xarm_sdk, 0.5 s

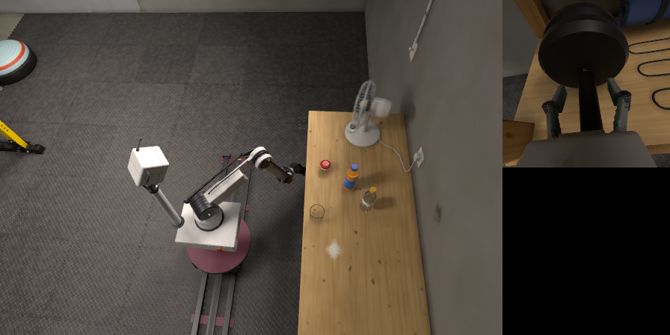R 476 -738 88, 0 -84 -53, -100 0 0, 80. Base. Camera -775 -568 2349, 50 14 -86, 13 -99 -9
arm.set_servo_cartesian([476.5, -738.1, 88.2, 179.6, -57.7, -89.5])
arm.set_gripper_position(540)
base.move(0.0, 0.0, 0.0)

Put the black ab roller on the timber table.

arm.set_servo_cartesian([477.0, -768.2, 81.2, 180.3, -58.4, -90.0])
